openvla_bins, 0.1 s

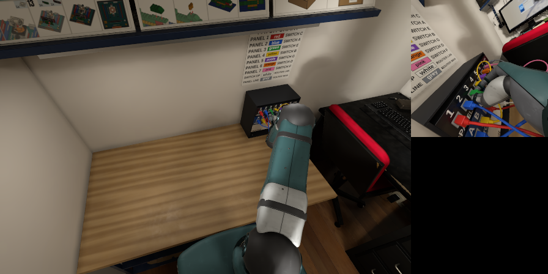R 364 -136 1059, -29 -56 78, 95 -23 19, 1, tips 14 36 124, 16 58 126, 7 45 63. Base. Head -15 49. Camera 1725, 0 -66 -75

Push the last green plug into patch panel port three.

129 129 128 128 128 128 1 128 128 128 128 128 128 128 128 128 128 128 128 128 128
